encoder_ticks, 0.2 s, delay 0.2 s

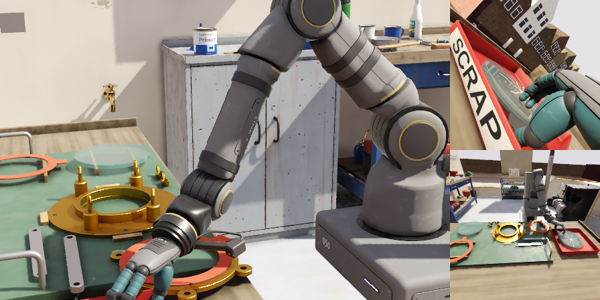R joints 13 34 18 119 130 39 -165, 541 150 31, 37 31 -87, 67 56 49, 42, tips 13 11 104, 18 66 105, 3 65 105. Torso joints 529. Base. Camera 636 885 476, -27 -92 -29, -96 29 -1
2194,2439,2252,3402,3526,2495,172,42,13,11,104,18,66,105,3,65,105,529,0,0,2048

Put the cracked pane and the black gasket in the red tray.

2208,2398,2250,3436,3500,2487,199,39,13,13,105,18,64,106,3,65,105,530,0,0,2048
